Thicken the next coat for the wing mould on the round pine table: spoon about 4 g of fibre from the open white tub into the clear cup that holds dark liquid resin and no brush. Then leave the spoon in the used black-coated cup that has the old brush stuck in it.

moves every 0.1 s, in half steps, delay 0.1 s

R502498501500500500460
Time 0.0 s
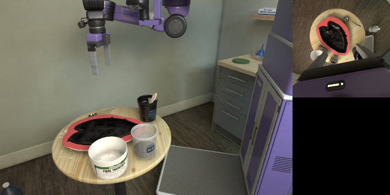C526 R452569459500600500527500596110e447514543

R501498503500496500460
R498502506500490500460
R495508508500478500460
R493512512498466499460
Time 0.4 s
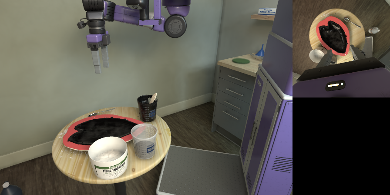C526 R452570460500600500521500598070e447514544

R494518517499456497460
R496522521501448498477
R499524521501444498500e497524519
R499524521500444500500e498522518
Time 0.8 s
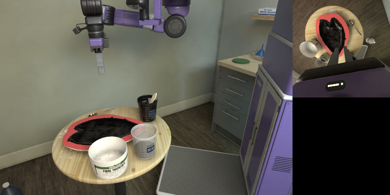C526 R450575464502600500485500599021e446520547

R498524518500442500500e498526515
R498524518501442498500e498526511
R499524521501442498500e499524516
R498526522501442498500e502500515
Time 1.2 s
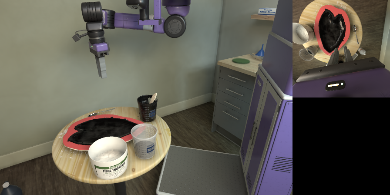C526 R450581467502600501444500583021e446526550

R501524522503442499500e503486514
R501524522503444499500e502500515
R499524521501444498500e500518514
R499524521501442498500e500520514
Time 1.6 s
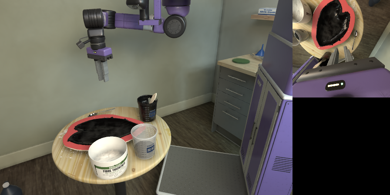C526 R449587472502600504414500551021e446526554

R499524521503442499500
R499526523503442499500
R499524523502442501500
R501524522502442501500
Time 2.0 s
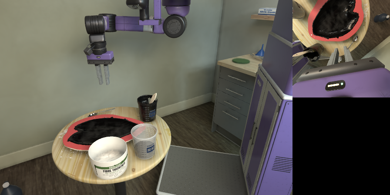C526 R449593477501600506400500509021e446531557

R499524521502442501500e503510521
R498524522502444501500
R498524522502444501500
R498524522502442501500
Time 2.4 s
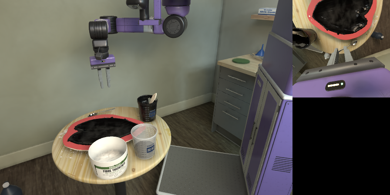C526 R448599481497600507406500466021e447534561

R499524523502442501500
R498524522502442501500e507506523
R498524522502442501500
R498524522502442501500
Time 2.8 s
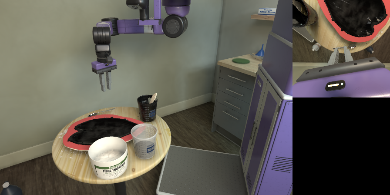C526 R447605486494600506430500428021e448537567

R498524522501442503500
R498524522501444503500
R498524525501444503500e513506532
R499526523501442503500e514502535
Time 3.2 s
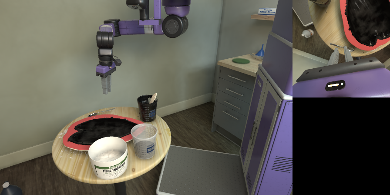C526 R447611491490599503468500405021e451540573

R501524522501442503500e516518538
R499524521499442502500e519524538
R496526521499444502500e519518533
R492530521501444503500e517512532
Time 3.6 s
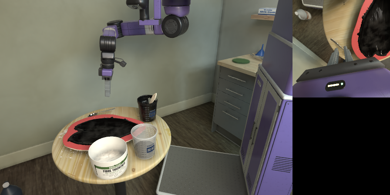C526 R446617496488599498512500401021e454543581

R491534518501446503500e516506531
R489542517499450502500
R491544514499456502500
R495542511499464502500
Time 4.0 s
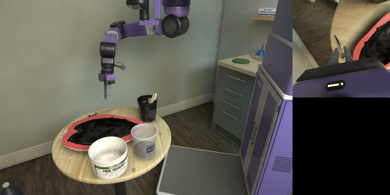C526 R444626500488599494549500413021e458546588

R497534508500474500500
R500524504500482500500
R501512503499490502500
hold
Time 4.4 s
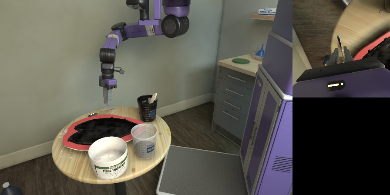C526 R443633501489599491564500423021e460549590

hold
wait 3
R502496501
R502494501
hold
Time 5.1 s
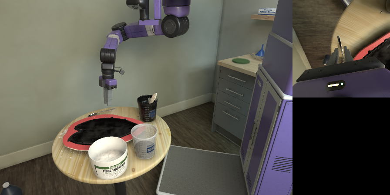C526 R443633501489599491565500424021e460549591

hold
hold
R500502500
R497506501500502500500
R499506502
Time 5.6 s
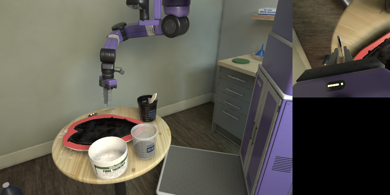C526 R443634502489599491564500424021e460549591

R502506501500502500500
R502508501
R500508500
R501508498
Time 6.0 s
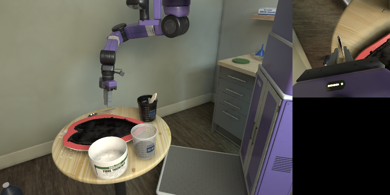C526 R443636502489599491563500423021e460550591

R501508498
R500508500
R502508501
R502506501
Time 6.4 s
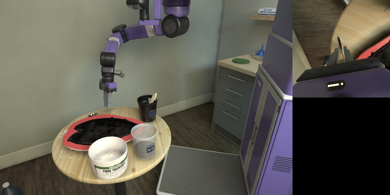C526 R443638502489599491563500423021e460552590

R500506500
R500508500
R503508499
R503508499
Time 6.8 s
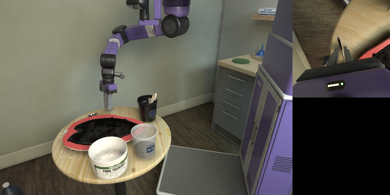C526 R443641502489599491563500423021e461553590

R500508500
R500508500
R502506501
R502506501
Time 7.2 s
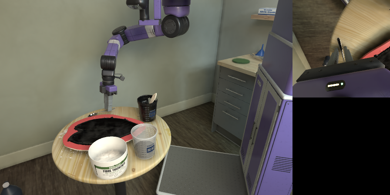C526 R443643502489599491563500423021e461555590

R502508501
R500508500
R500508500
R500498500
hold
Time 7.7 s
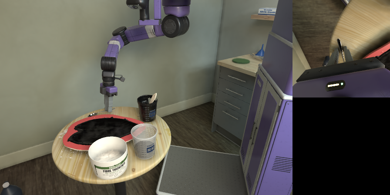C526 R443644502489599491563500423021e461556590

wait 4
R500498500500500500478
hold
hold
hold
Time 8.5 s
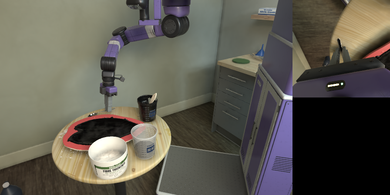C526 R443644502489599491563500423009e461556590

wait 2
R503494499
R503482499e500484500
R500464500e500466500
R500452500e500456500
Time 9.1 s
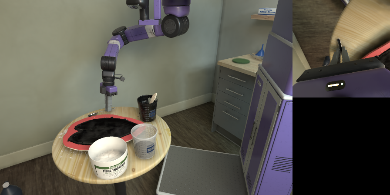C526 R443643502489599491563500423009e461554590

R502448501e499454502
R502456501e499460502
R502464501e500468500
R503472499e501472498
